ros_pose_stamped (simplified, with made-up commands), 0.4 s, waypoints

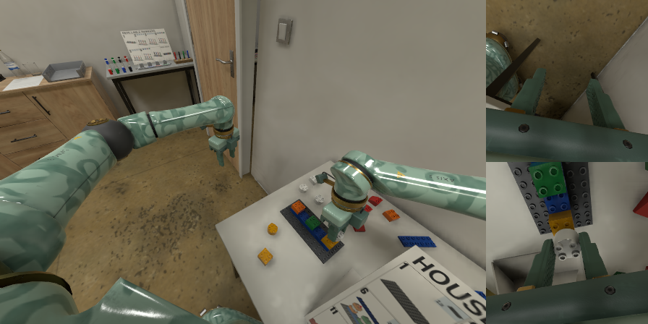R 423 -162 846, -16 -19 -97, 78 -62 -1, 30. L 588 236 853, 1 0 -100, 94 -34 1, 52. Base. Camera 174 27 1302, 66 23 -71, 32 -95 0
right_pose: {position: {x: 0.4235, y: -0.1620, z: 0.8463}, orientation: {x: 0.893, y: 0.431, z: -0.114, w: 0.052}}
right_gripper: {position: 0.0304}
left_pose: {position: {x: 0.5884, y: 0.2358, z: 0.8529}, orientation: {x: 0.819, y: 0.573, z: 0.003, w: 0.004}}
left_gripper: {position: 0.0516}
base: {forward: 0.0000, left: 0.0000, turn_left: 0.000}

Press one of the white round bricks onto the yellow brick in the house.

right_pose: {position: {x: 0.4212, y: -0.1538, z: 0.8344}, orientation: {x: 0.893, y: 0.432, z: -0.113, w: 0.047}}
right_gripper: {position: 0.0000}
left_pose: {position: {x: 0.5885, y: 0.2352, z: 0.8534}, orientation: {x: 0.819, y: 0.573, z: 0.003, w: 0.005}}
base: {forward: 0.0002, left: 0.0004, turn_left: 0.001}
